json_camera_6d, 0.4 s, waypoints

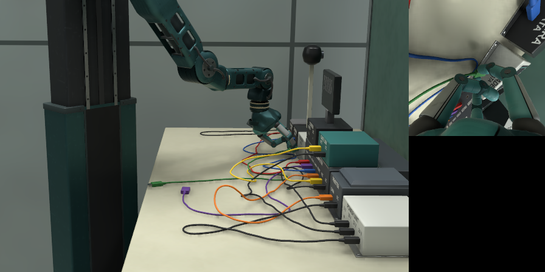R 263 40 1826, 64 75 18, 77 -63 -15, 24, tips 0 29 106, 9 5 149, -18 11 152. Base. Camera 480, 1 -97 -23
{"arm": {"position": [0.263, 0.040, 1.826], "rotation": [-0.003, -0.231, 0.973, 0.767, -0.625, -0.146], "gripper": 0.024, "thumb": [0.000, 0.029, 0.106], "index": [0.009, 0.005, 0.149], "middle": [-0.018, 0.011, 0.152]}, "base": [0.000, 0.000, 0.000]}

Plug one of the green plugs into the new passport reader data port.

{"arm": {"position": [0.280, 0.040, 1.826], "rotation": [-0.003, -0.231, 0.973, 0.766, -0.626, -0.146], "gripper": 0.010, "thumb": [0.000, 0.029, 0.105], "index": [-0.004, -0.002, 0.139], "middle": [-0.004, 0.002, 0.144]}, "base": [0.000, 0.000, 0.001]}
